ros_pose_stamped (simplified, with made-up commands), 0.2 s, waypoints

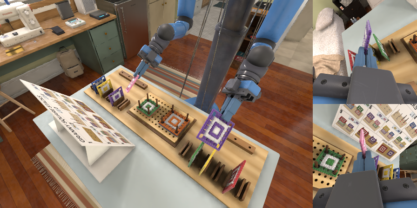R 551 -128 209, 86 -2 -52, 35 -71 61, 6. L 540 258 231, 86 3 -52, -35 -71 -62, 6. Base. Camera 891 278 634, -48 -43 -77, -64 76 -2
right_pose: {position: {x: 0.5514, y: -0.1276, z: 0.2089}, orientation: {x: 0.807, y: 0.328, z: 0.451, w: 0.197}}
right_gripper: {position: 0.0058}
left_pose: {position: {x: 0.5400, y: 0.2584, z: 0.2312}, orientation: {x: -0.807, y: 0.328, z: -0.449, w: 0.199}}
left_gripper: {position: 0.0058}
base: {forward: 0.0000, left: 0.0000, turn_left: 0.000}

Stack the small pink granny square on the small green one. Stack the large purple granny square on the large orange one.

right_pose: {position: {x: 0.5438, y: -0.1138, z: 0.1996}, orientation: {x: 0.762, y: 0.366, z: 0.472, w: 0.250}}
right_gripper: {position: 0.0000}
left_pose: {position: {x: 0.5307, y: 0.2183, z: 0.2167}, orientation: {x: -0.763, y: 0.364, z: -0.474, w: 0.248}}
left_gripper: {position: 0.0000}
base: {forward: 0.0000, left: -0.0004, turn_left: 0.000}
